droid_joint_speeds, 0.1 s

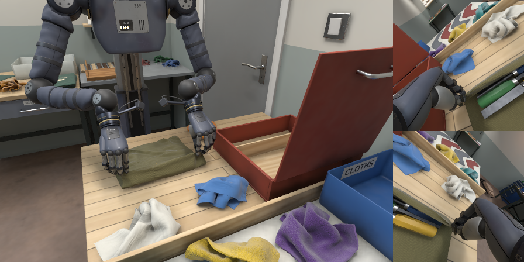R joints 17 27 -41 102 1 -66 48, 529 -148 856, 9 0 -100, 100 -1 9, 0, tips 14 41 125, 21 47 124, 3 49 126, -13 46 122, -27 49 109. L joints 14 17 -38 101 -7 -69 45, 524 107 856, 9 0 -100, -100 -4 -9, 0, tips 16 -38 125, 22 -50 126, 2 -48 125, -12 -47 122, -27 -49 109. Torso joints 809. Base. Camera 1165 -195 1304, -81 37 -46, 41 91 1

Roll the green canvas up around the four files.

[-0.19, 0.06, 0.01, 0.17, -0.21, 0.06, 0.11, 1.00, 0.000, 0.000, 0.000, 0.000, 0.000, 0.000, 0.000, 0.000, 0.000, 0.000, 0.000, 0.000, 0.000, 0.000, 0.000, -0.20, 0.04, -0.04, 0.16, -0.25, 0.10, 0.13, 1.00, 0.000, 0.000, 0.000, 0.000, 0.000, 0.000, 0.000, 0.000, 0.000, 0.000, 0.000, 0.000, 0.000, 0.000, 0.000, 0.000, 0.000, 0.000, 0.00]
